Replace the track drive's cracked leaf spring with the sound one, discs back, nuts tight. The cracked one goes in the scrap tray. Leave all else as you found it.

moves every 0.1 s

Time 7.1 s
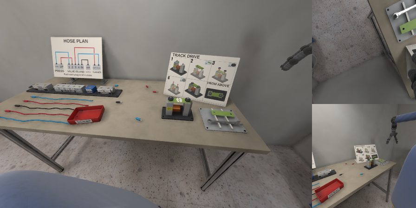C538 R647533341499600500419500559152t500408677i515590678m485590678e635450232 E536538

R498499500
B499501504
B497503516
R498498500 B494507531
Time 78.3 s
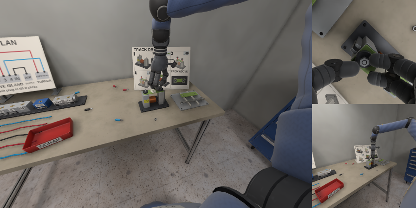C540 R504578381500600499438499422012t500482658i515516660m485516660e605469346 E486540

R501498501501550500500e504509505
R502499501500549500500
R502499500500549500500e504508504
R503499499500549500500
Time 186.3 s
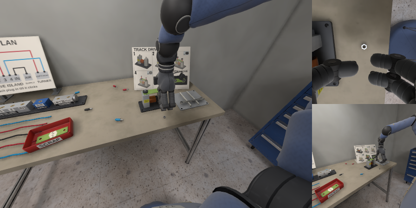C540 R509586348500600500528500404016t500480659i515519660m485518660e613464336 E486540

R499542498500492500500e494520524
R500534498e495518519
R500520499e499513512
R500508499e502508505
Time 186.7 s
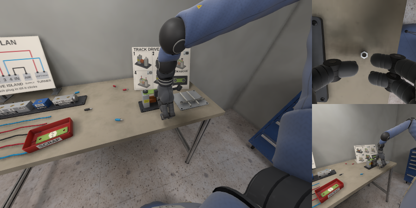C540 R509599348500600499530499405016t500480659i515519660m485518660e609470344 E486540

R499501498
R499499498
hold
R500503499500498500500
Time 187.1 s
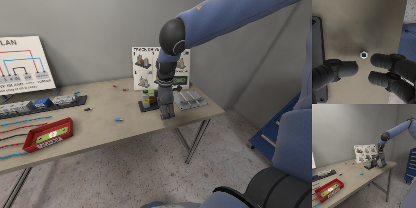C540 R509599348500600500530500405016t500480659i515519660m485518660e609470345 E486540

R500511498500494500500
R500516498500493500500
R500516499
R499512499
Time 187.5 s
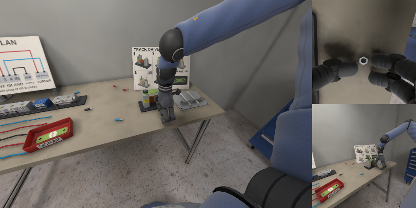C540 R509606347500600499537499407016t500480659i515519660m485518660e608474348 E486540

hold
R499500498
hold
Rt500506500i500495500m500495500
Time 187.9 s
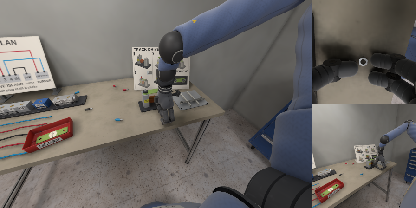C540 R509606347500600499537500407015t500480659i515518660m485518660e608474349 E486540

hold
Rt500505500i500495500m500495500
Rt500504500i500494500m500495500
Rt500498500i500499500m500495500
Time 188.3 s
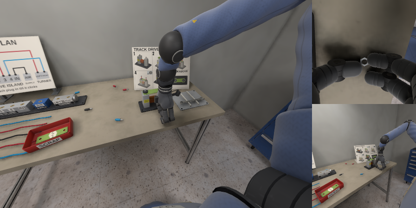C540 R509606347500600500537500407004t500486659i515514661m485511660e608474349 E486540

Rm500495500
Rt500501498i500498498m500500499
Rt500504498i500496498m500500499
Ri500497499
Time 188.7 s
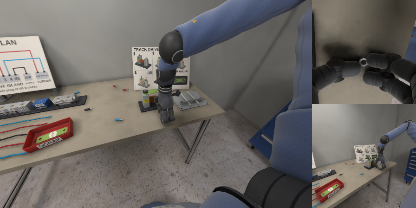C540 R509606347500600499537500407004t500485659i515513660m485509659e608475349 E486540

Rt500503499
hold
hold
R500487499e506493492
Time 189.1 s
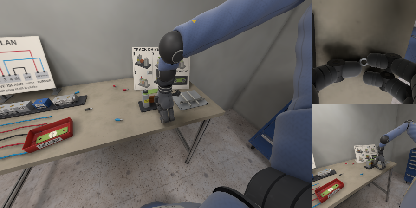C540 R509606347500600499537499407003t500485659i515513661m485509659e608474349 E486540

R500473499500497500500e509486484
R499458498500482500500e513481477
R499451498500466500500e513481474
R499452499500457500500e512481475
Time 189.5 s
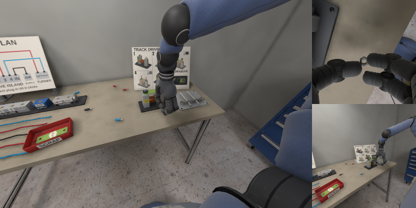C540 R509589347499600500565500424003t500485659i515513661m485509659e612467340 E486540

R499456500500455499500i500496498e509483478
R499462503500455499500t500503499e506485481
R499466506500455499500t500504498i500495497m500499499e504487483
R499471512500456500500e502490487
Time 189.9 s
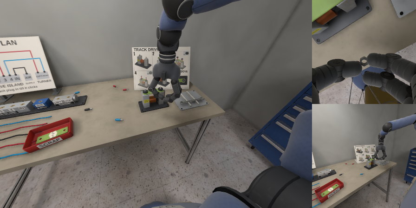C540 R509574349500600499598500479003t500485659i515513661m485509659e614459331 E486540

R499478519500458500500e499493492
R499485525501459499500e496495497
R499491529501459499500e494497501
R499495530501460500500e493498503
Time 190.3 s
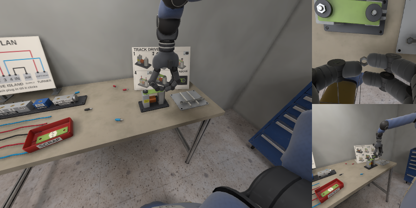C540 R509568361500600499592500538003t500485659i515513661m485508659e613457329 E486540

R499498533501460500500e492499505
R499502536501460500500e489500507
R499505535501463500500
R499510525501472500500
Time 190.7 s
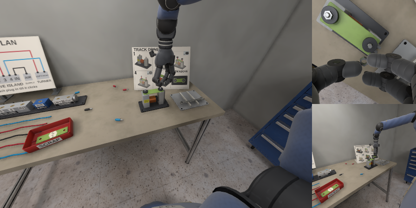C540 R509570375499600499559501581003t500485659i515513661m485508658e608456331 E486540

R499513514501482500500
R500508505501491500500
Ri500495498
Rt500503499i500496498m500501501
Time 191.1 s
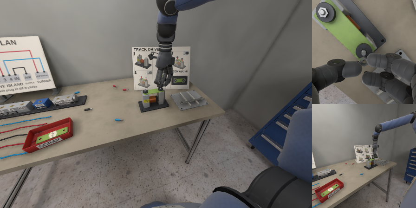C540 R509573378499600499549501587003t500485659i515513661m485508659e607457334 E486540

Rt500502499
R498500499
R497501500
R495502500
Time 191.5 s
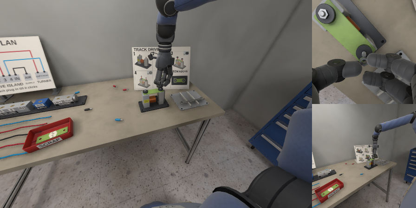C540 R509574378499600499549501587003t500485659i515513661m485509659e606458334 E486540

R495502500
R496503500
R498503500
R499504499e504511509
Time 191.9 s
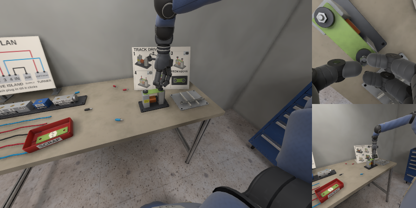C540 R507575379500600499549501587003t500485659i515513661m485509659e605458336 E486540

R499504498e506515512
R500504499e505514511
Re503508506
hold
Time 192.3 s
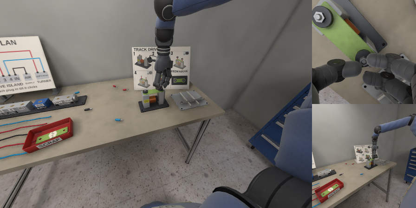C540 R507577378500600499549501587003t500485659i515513661m485509659e607462339 E486540

R499499498
hold
R499499498500505500500
R498499497500523500500t500503498
R497499497500540500500
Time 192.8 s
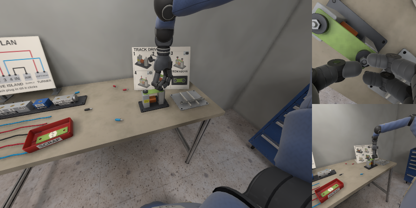C540 R507577378499600500567501574003t500485659i515513661m485509659e607463340 E486540

R497499497500547499500e500507507
R496499497500548500500i500495498m500499500
R496499497500548500500t500504498e500506506
R497499498500548500500i500494497m500499499e500507506
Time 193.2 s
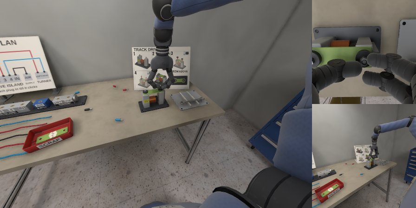C540 R506577377500600500599500513003t500485659i515513661m485508659e607466342 E486540

R496499498500548500500t500505497m500499499
R496500499500549500500e501509507
R496500500500550500500e500507506
R496499500500550500500e500507507
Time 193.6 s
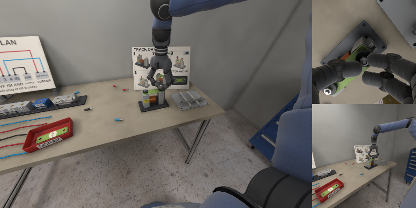C540 R505577378500600500583500445002t500486659i515514661m485508659e607468344 E486540

R497499501500550500500e501509507
R497499501500550500500
R498499501500550500500e502509506
R498499502500550501500
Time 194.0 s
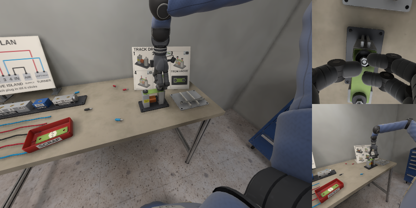C540 R504577379500600500525500403003t500486659i515513661m485508659e606471347 E486540

R499499502500551500500e502508506
R500499502500550500500
R500499501500550500500e503508505
R501499501500550500500
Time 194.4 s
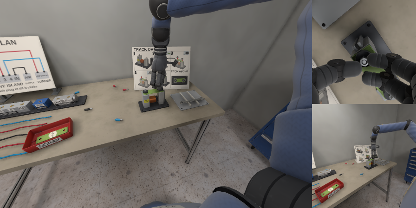C540 R504577380500600500454500411003t500486659i515513661m485508659e607474349 E486540

R501499501500549500500e503506504
R501499501500548500500e501494495
R502499500500547500500e501492493
R502499499500548500500
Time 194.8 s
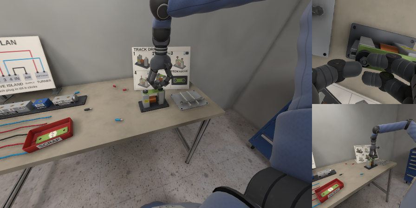C540 R505577381500600500408500462002t500486659i515513661m485508659e607473348 E486540

R502499499500549500500e506508503
R502499499500549501500
R502499498500547500500e506507503
R502499498500546500500e502495495
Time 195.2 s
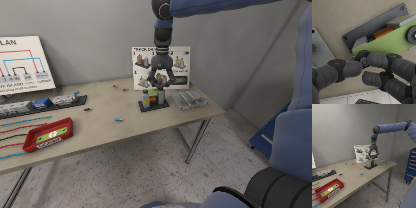C540 R506577381500600499405500530002t500486659i515514661m485508659e609476349 E486540

R501499497500546500500e500490493
R501499497500547500500
R501499497500547500500e505506502
R501499497500547500500
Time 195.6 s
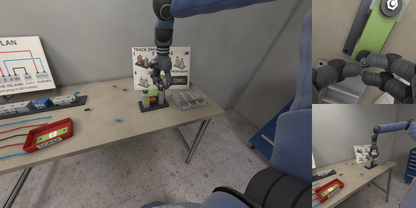C540 R507577380500600500445500584002t500486659i515514661m485508659e609474347 E486540

R501499497500541500500t500503499i500496498e504505501
R500499498500526500500t500501500i500499500e502499498
R500499498500511500500t500499500i500501500m500501500
Rt500497500i500503500m500503500e500498498
